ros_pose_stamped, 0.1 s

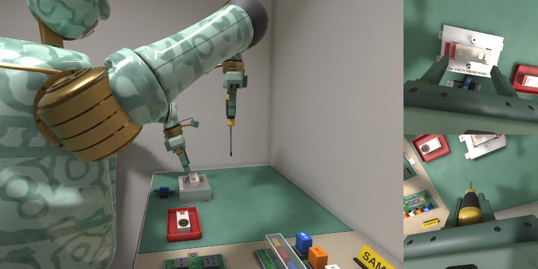R 555 -57 309, -4 3 -100, 65 76 0, 29. L 490 104 107, 25 -18 -95, -59 -81 0, 83. Base. Camera -21 -577 388, 64 74 -19, 75 -66 -3
right_pose: {position: {x: 0.5550, y: -0.0571, z: 0.3089}, orientation: {x: -0.346, y: -0.938, z: -0.006, w: 0.024}}
right_gripper: {position: 0.0291}
left_pose: {position: {x: 0.4901, y: 0.1036, z: 0.1071}, orientation: {x: 0.939, y: -0.305, z: 0.151, w: 0.048}}
left_gripper: {position: 0.0826}
base: {forward: 0.0000, left: 0.0000, turn_left: 0.000}

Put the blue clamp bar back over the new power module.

right_pose: {position: {x: 0.5545, y: -0.0567, z: 0.3094}, orientation: {x: -0.346, y: -0.938, z: -0.006, w: 0.023}}
right_gripper: {position: 0.0003}
left_pose: {position: {x: 0.4574, y: 0.1298, z: 0.1163}, orientation: {x: 0.918, y: -0.347, z: 0.176, w: 0.072}}
left_gripper: {position: 0.0576}
base: {forward: -0.0001, left: -0.0001, turn_left: 0.000}
